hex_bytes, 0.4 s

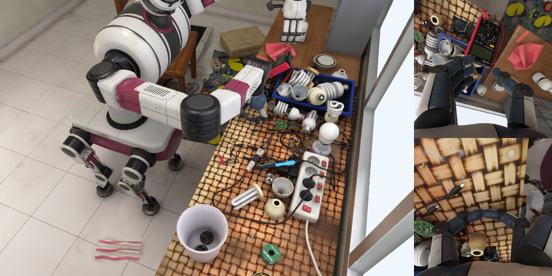R 161 843 798, 0 100 0, -87 0 48, 3, tips 0 -12 129, 23 102 129, 0 9 131, -23 102 129. L 299 630 1024, 0 100 0, 3 0 100, 34, tips 0 27 145, 23 -25 146, 0 -25 146, -23 -25 146. Camera 844, 0 76 64, 100 0 0

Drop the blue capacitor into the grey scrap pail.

800800777800800800FFF8008187F18007A18518007C47E6800795858800800800800800800BA6800800800800800800800800800800800800
